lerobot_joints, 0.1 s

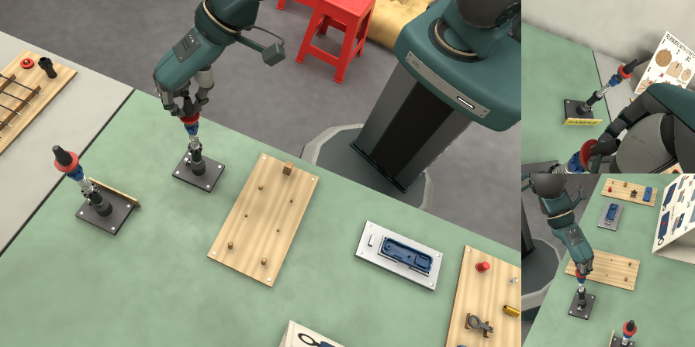R joints 18 23 96 25 0, 645 -172 223, 0 0 -100, 95 -31 0, 6, tips 15 32 124, 16 61 125, 7 44 70. Torso joints 587. Camera 831 161 718, -35 -30 -89, -75 66 7
{"j1.pos": 17.8, "j2.pos": 23.0, "j3.pos": 95.5, "j4.pos": 24.6, "j5.pos": 0.2, "grip.pos": 6, "thumb_x.pos": 14.8, "thumb_y.pos": 32.3, "thumb_z.pos": 124.5, "index_x.pos": 16.2, "index_y.pos": 61.5, "index_z.pos": 125.2, "middle_x.pos": 6.8, "middle_y.pos": 44.2, "middle_z.pos": 69.9, "t1.pos": 586.9}

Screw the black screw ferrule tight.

{"j1.pos": 17.8, "j2.pos": 23.0, "j3.pos": 95.6, "j4.pos": 24.7, "j5.pos": 0.2, "grip.pos": 5, "thumb_x.pos": 17.2, "thumb_y.pos": 30.3, "thumb_z.pos": 124.5, "index_x.pos": 14.8, "index_y.pos": 63.9, "index_z.pos": 125.2, "middle_x.pos": 6.8, "middle_y.pos": 44.3, "middle_z.pos": 70.0, "t1.pos": 586.8}
